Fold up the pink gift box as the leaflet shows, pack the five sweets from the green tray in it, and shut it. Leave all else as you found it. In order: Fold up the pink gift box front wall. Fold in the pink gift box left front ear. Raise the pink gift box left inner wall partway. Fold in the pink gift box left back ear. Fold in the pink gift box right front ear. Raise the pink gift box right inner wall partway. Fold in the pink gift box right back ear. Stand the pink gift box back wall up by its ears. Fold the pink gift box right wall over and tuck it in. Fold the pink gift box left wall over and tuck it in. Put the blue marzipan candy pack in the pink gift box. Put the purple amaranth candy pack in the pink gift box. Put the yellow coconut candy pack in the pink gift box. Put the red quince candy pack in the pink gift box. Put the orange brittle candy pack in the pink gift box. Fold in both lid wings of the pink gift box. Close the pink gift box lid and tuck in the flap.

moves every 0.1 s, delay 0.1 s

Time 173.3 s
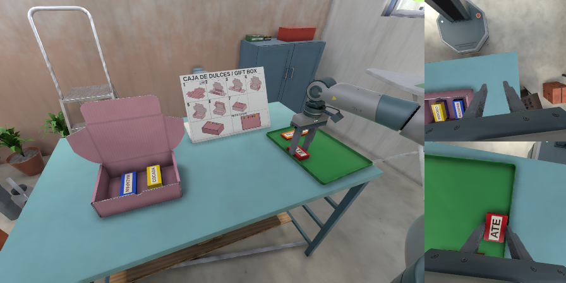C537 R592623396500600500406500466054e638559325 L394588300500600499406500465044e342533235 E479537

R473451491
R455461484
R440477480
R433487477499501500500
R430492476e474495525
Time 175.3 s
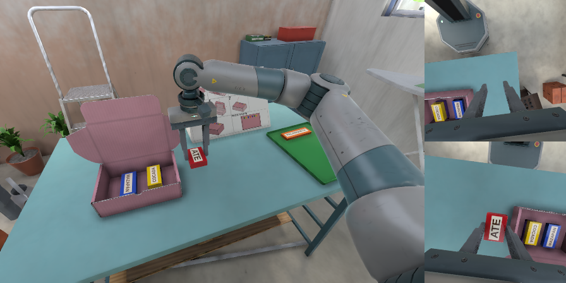C537 R482601362501600500405501469054e566549361 L394588300500600499406500465044e342533235 E479537

R428500483
R429500483e431495496
R430500484e433495492
R432500484e433495488
R438500486e439497486
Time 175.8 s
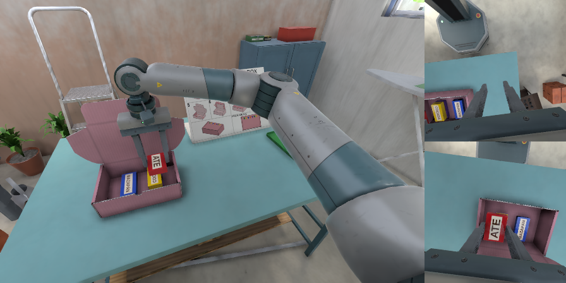C537 R452602355501600500405501469054e535547360 L394589300500600499406500465044e342533235 E479537

R445500487e447498485
R452500489e455498485
R460500491500501501500e460497485
R474500494e475499490
R487500497
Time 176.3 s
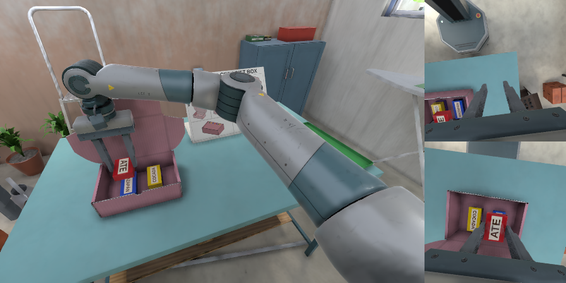C537 R432601350501600499405501469054e515545353 L395588300500600499406500465044e343533235 E479537

hold
hold
hold
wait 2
R503500500
hold
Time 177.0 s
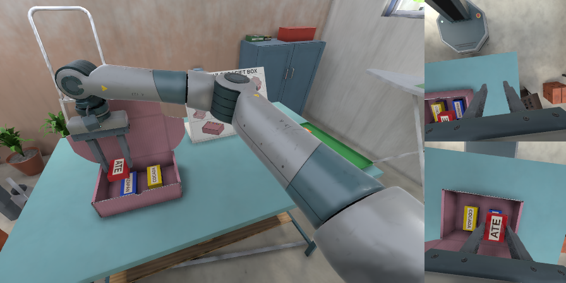C537 R430602350500600500405500469054e514546353 L395588300500600499406500465044e343533235 E479537

hold
R502500499
hold
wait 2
R501512500
R501526500
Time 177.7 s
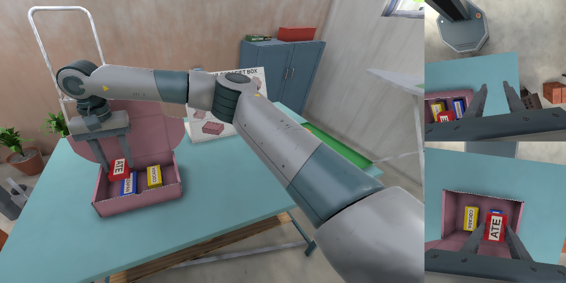C537 R431602350500600500405500469054e515547353 L395588300500600499406500465044e343533235 E479537

R502542500
R502548500
R502542499
R501528499
R501513499
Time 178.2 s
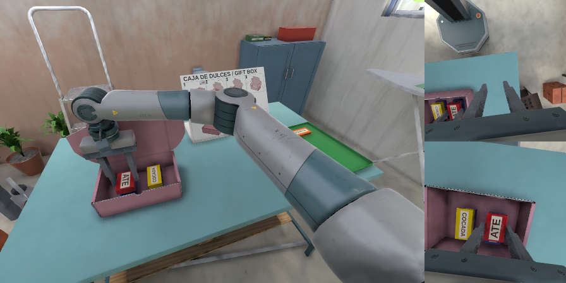C537 R431619350500600500405500469054e516556354 L395588300500600499406500465044e343533235 E479537

R501506499500500500514
hold
hold
R501500500
R501495500
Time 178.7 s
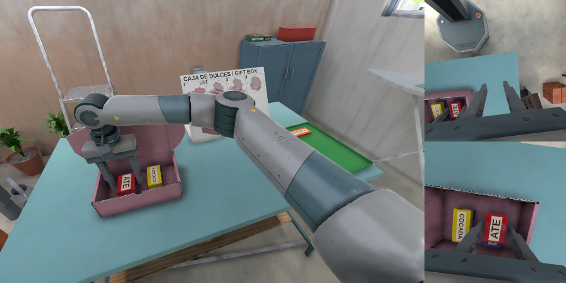C537 R431621350501600500405500469068e516557354 L395588300500600499406500465044e343533235 E479537

R501474500
R504453500
R519446503501503500500
R537456507501507500500
R556475512500511500500
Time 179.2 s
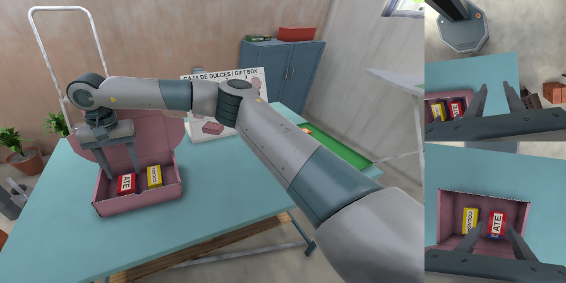C537 R436605351500600501404501472068e520548356 L395588300500600500406500465044e343533235 E479537

R567491514499513500495
R573500515499514500500
R575503515500514500500
R575504515500515500500
R575504515499515499500
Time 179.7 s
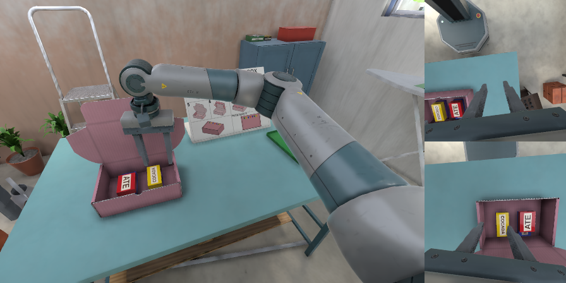C537 R466603358499600501400499492063e550548362 L394588300500600499406500465044e342533235 E479537

R575505517499515499500
R574505519499515499508
R573505522500515499500e568504491
R571506526500516499500e564503488
R568506531500516499500e561502485
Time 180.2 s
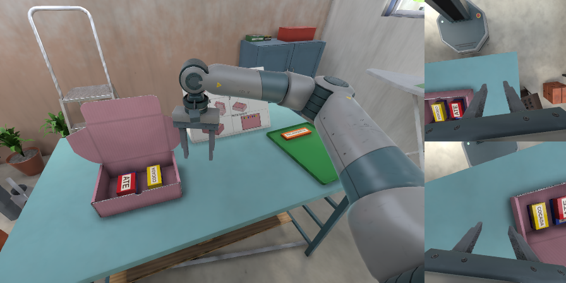C537 R497605367500600501401500515071e580551359 L394588300500600499406500465044e342533235 E479537

R566507535499517500500
R565508537500517500500
R565508538500517500500
R565508538500517499500
R564507539500517499500
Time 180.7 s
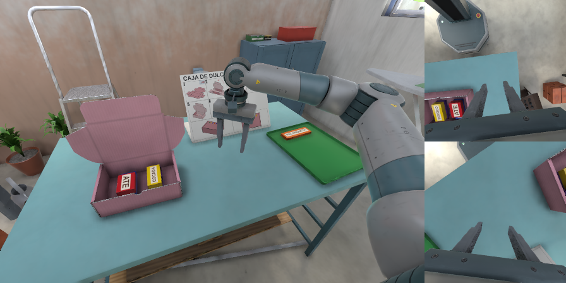C537 R525607383500600500408500539071e603553352 L394588300500600499406500465044e342533235 E479537

R564507539501518499500
R564507539501518499500
R564508539501517499500e525502485
R564508539501517500500e522500486
R564508539501517500500
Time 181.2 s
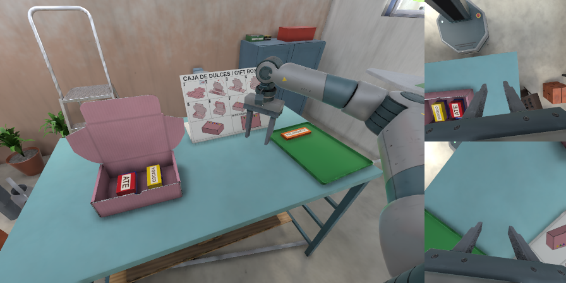C537 R552611400500600499421500562071e615555345 L394588300500600499406500465044e342533235 E479537

R564507539501517500500
R564507539501517499500
R563507539501517499500
R562507538501517499500
R561507537501517499500
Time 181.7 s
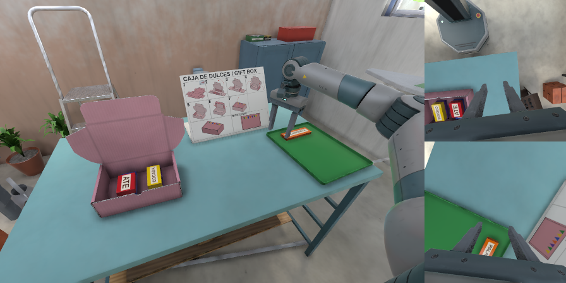C537 R579614417500600499440500580071e618556343 L394588300500600499406500465044e342533235 E479537

R556506534501515499500
R549506530501513499500
R542505527501511499500
R536504523501510499500
R524503515501507499500
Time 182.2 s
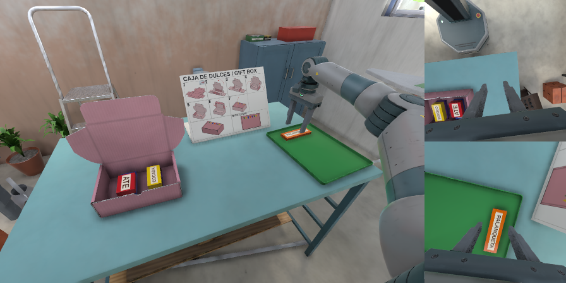C537 R600616430499600499457501590071e612556347 L394588300500600499406500465044e342533235 E479537

hold
hold
hold
hold
hold
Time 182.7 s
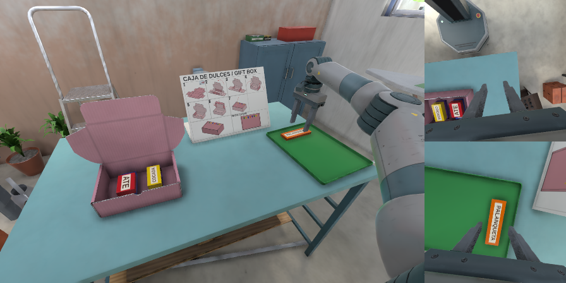C537 R603617432500600500459500591071e610556348 L394588300500600499406500465044e342533235 E479537

hold
R498499500
hold
hold
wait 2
R500507499500500500497
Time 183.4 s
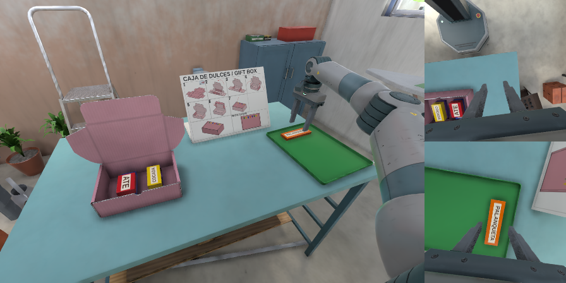C537 R603617433500600500459500591071e609556348 L394588300500600499406500465044e342533235 E479537

R500515498500501500500
R500524497
R501527496501502500500
R501524497
R500518498500501500489
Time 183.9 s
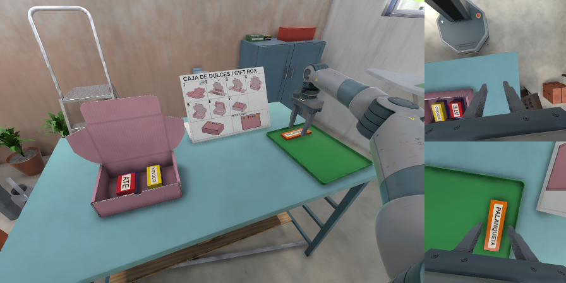C537 R603625432501600500461500592068e611560347 L394588300500600499406500465044e342533235 E479537

R499510499
R499505499500500500460
R500502499501500500460
R501501499501500500490
R501501499500500500490
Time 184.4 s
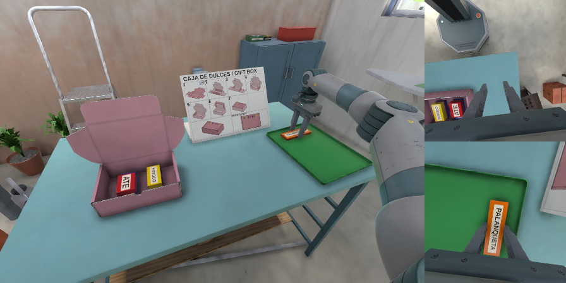C537 R603628432500600500461500592044e611561347 L394588300500600499406500465044e342533235 E479537

R500497499500500500490
R498477498
R492455495
R476450485
R459461474e516483489
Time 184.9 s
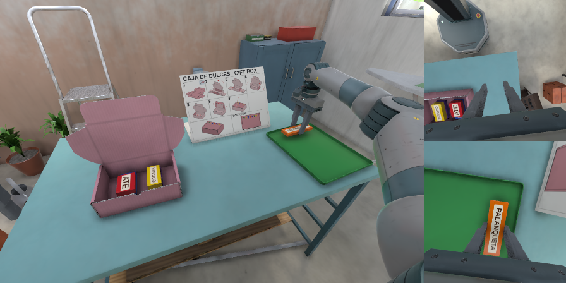C537 R600617430500600501462500592044e613556346 L394588300500600499406500465044e342533235 E479537

R446478465499501500500
R440489461
R437494459499501501500
R436496459499501501500
R436496459
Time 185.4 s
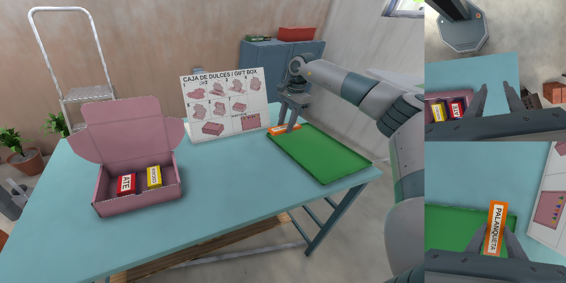C537 R576611415501600501463500593044e619555342 L394589300500600499406500465044e342533235 E479537

R436496459499502501500
R436496459e489497507
R436495459
R436495459499501501500
R436496459
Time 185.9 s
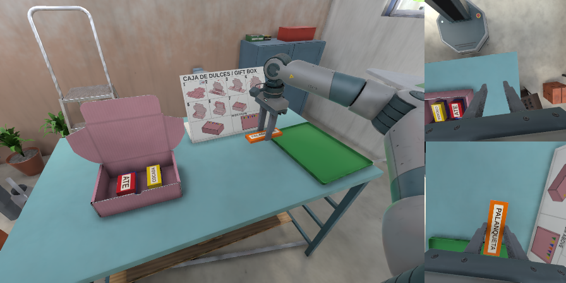C537 R549608398501600501465500593044e614553345 L394588300500600499406500465044e342533235 E479537

R436496460499501501500
R436496460499501501500
R436496460
R436496460499501501500e461494518
R437495459
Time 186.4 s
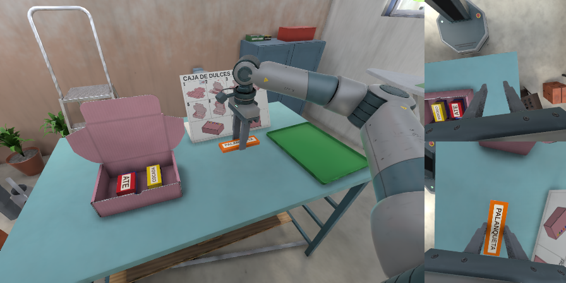C537 R521606381500600500466500594044e600552353 L394588300500600499406500465044e342533235 E479537

R437495460500502500500
R437496461
R435497463
R434498467
R432498471499501501500
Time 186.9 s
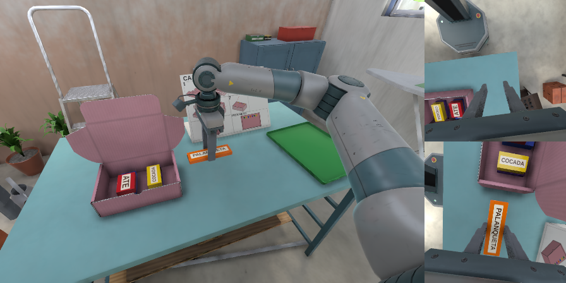C537 R493604365501600500468500595044e577549360 L394588300500600499406500465044e342532235 E479537

R431499476e433493507
R430500478e430493503
R430500480
R431500480
R438500482
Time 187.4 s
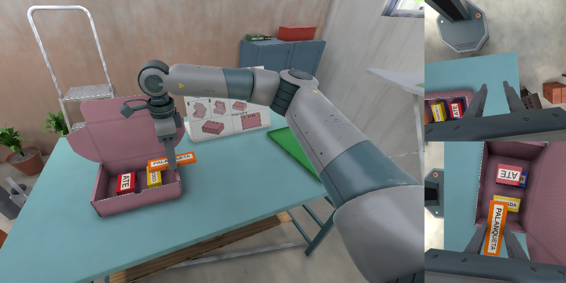C537 R463603356501600499469501595044e547546361 L394587300500600499406500465044e343532235 E479537

R445500484
R453500486
R460500488501501501500
R474501492
hold
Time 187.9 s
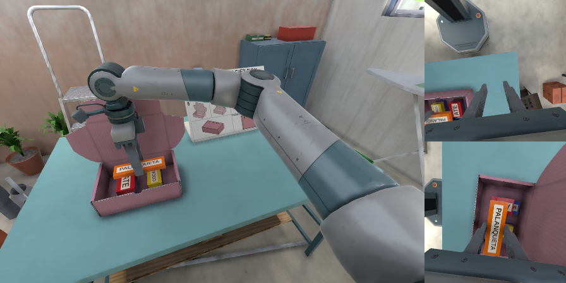C537 R443603350501600500469500595044e527546357 L395587300500600499406500465044e343532235 E479537

hold
R501500499
hold
hold
hold
hold
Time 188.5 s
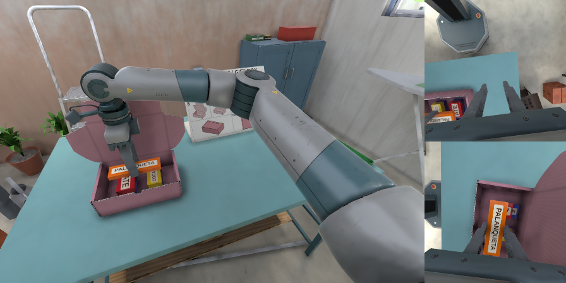C537 R442603350500600500469500595044e526546357 L395587300500600499406500465044e343532235 E479537

R502500499
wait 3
R501508500
R501518500
R501529499
R501533499
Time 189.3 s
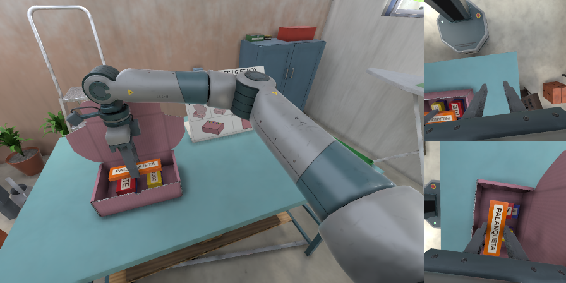C537 R443607350500600500469500595044e527549358 L394587300500600499406500465044e343532235 E479537

R501529499
R501521499
R501512500
R501506499500500500514
hold
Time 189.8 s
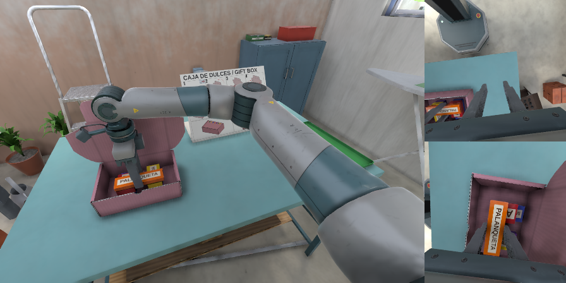C537 R443617350500600500469500595045e527554358 L394587300500600499406500465044e343532235 E479537

hold
R501500500
R502495500 L501500500501499499500
R504475499 L502498506501495495500
R509452498 L503496513501490490500
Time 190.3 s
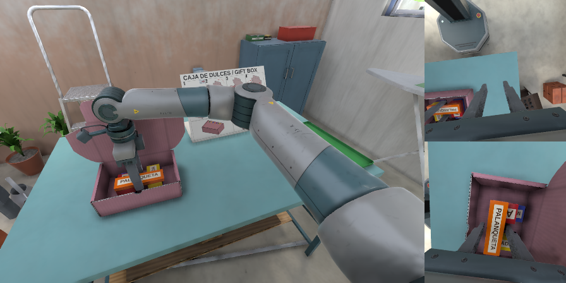C537 R443615350500600500469500595058e527553358 L395587301502600500407502463044e342533234 E479537

R524442495500500501500 L505494520501486485500
R541445494499500502500 L506492524502483482500
R556456500498500505500 L506490529502480479500
R563464508497500508500 L507488533501477476500
R564470517496500510500 L507488536500475473500e497510498
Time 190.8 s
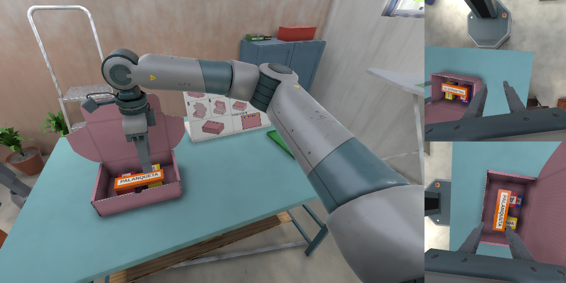C537 R459593350495600499469499595058e546542361 L397584312528596505423526441044e341536234 E479537

R563473524495500511486 L506487538499475472500
R560474532494500512500 L506486538497475471500
R556476538494500513500 L505485538495476470500
R547481548494500514500 L505484538493478469500
R536487554495501513500 L505483538492480469500
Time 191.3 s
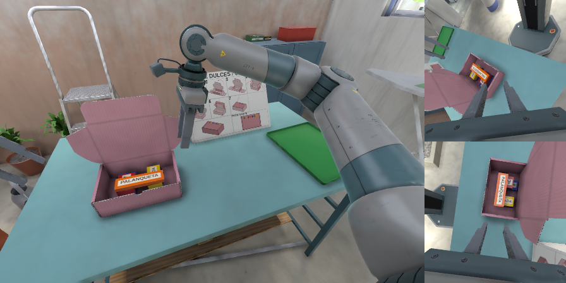C537 R484583364476597491469501595044e579546359 L399578328562576517466546418044e340543235 E479537

R521498555495501512500 L504483538490481468500
R508507553496500511500 L504483538488482467500
R499514546497500509500 L503483537487485467500
R495516540498500508500 L503482537486487467500e506532527
R496512525e494509502 L503482536485489467500e509542530
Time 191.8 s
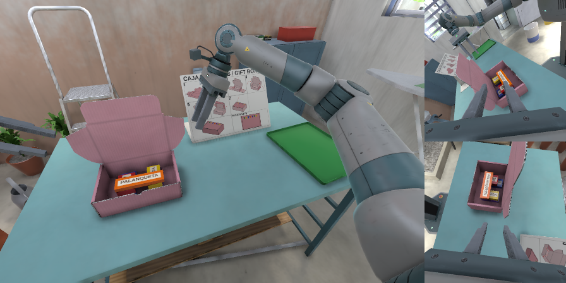C537 R488585386461591485469503595044e584554358 L400570345587544524508535407044e342552244 E479537

Re497503501 L502483534485491468500e511549529
R499502503 L501484531486493470500e513547527
L500486527488494473500e514545526
L500487524489495476500e514539523
L500490520490496480500e513533518
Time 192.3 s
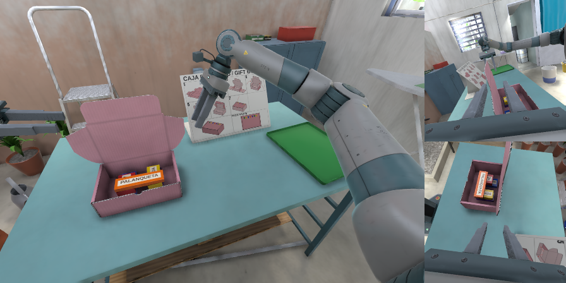C537 R487586389459590485469502595044e584554358 L400564358595510529528507404044e347571256 E479537

L501493513494498486500
L501497506497499493500
L501499501
hold
hold
hold
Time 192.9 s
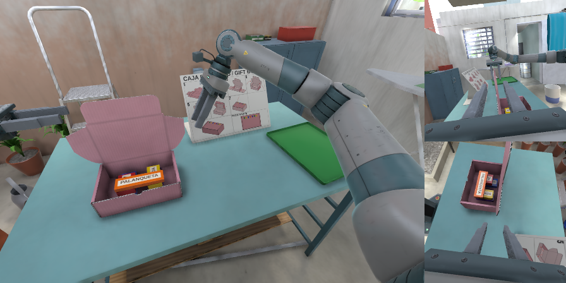C537 R487586389459590485469502595044e584554358 L400562362595500530530498405044e349576259 E479537

hold
L502500499
hold
hold
L501500499
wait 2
R493501496 L508500501
R485503494 L516500504e506512506
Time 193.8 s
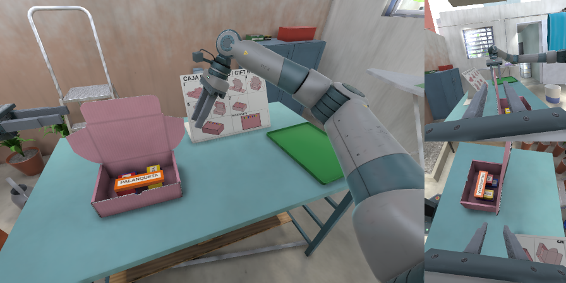C537 R487586389459590485469502595044e583554359 L401562362595500530530498405044e349576259 E479537

R476505491 L525500507e509517509
R471506490 L529501508e511520512
R467507488 L534500509e513521514
R466507487 L534500510e515522515
R475506490 L526500507e511515511
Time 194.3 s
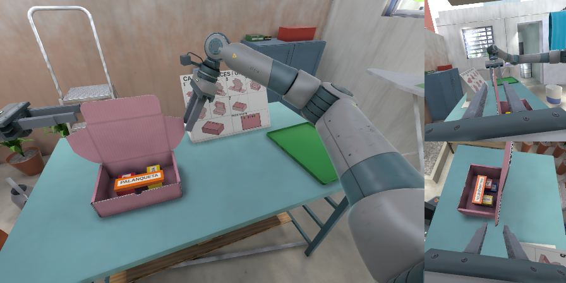C537 R476588385459590485469502595044e575555360 L412562365595500530530498405044e354584264 E479537

R487503495 Le506508505
hold
R500500499500500501480 L501500499500500500480
hold
hold
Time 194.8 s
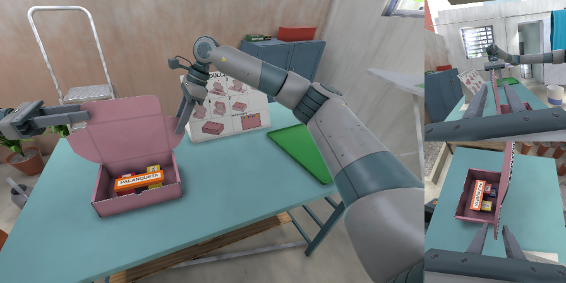C537 R471589384459590485469502595024e572555361 L416562367595500530530498405026e355586265 E479537

hold
R501500499500500500476 L501500499500500500476
hold
hold
hold
